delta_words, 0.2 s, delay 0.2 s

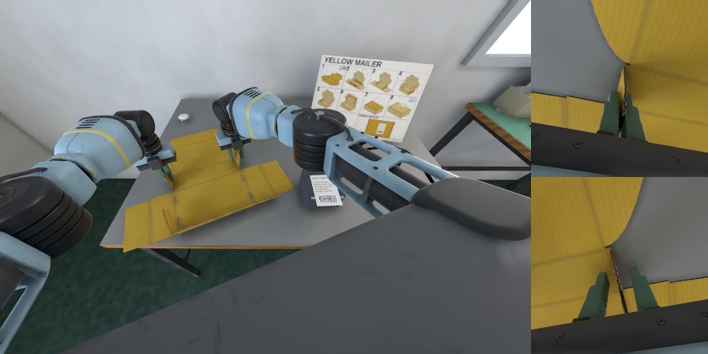R -111 500 484, 0 100 0, 91 0 40, 30. L -342 497 381, 4 99 -12, 92 1 39, 5. Base. Head -21 52. Camera 538, 0 79 61, 100 0 0

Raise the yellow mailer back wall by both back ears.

R near 1 tipaway 0 L right 1 near 1 tipnear 1 close 5 B500500500
